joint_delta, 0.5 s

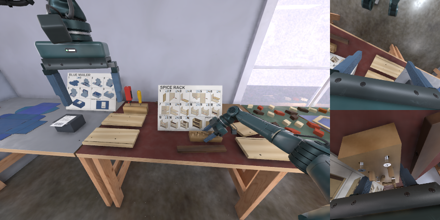R joints 62 52 -62 58 111 -76 -80, 563 -345 800, 15 60 -78, -97 24 0, 60. L joints 143 26 -111 89 -44 97 -123, 402 109 1149, 0 0 -100, 0 100 0, 110. Torso joints 306. Base. Head -11 29. Camera 119 -17 1260, 86 -16 -49, -19 -98 0

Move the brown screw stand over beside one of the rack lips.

R498499501498500501498490 B500500500
